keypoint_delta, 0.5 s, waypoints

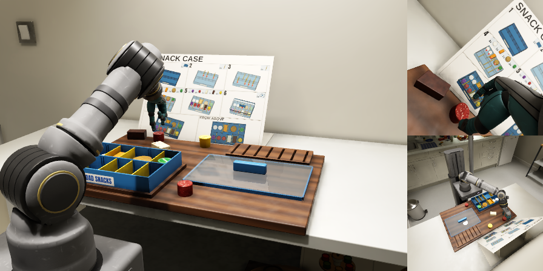R -146 333 1144, 0 100 0, 36 0 93, 30, tips 12 10 104, 12 68 106, 5 36 62. Base. Camera 406, -1 31 95, 100 2 0

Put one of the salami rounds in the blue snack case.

R499530499505499511497499490t501508500i501491500m500501500
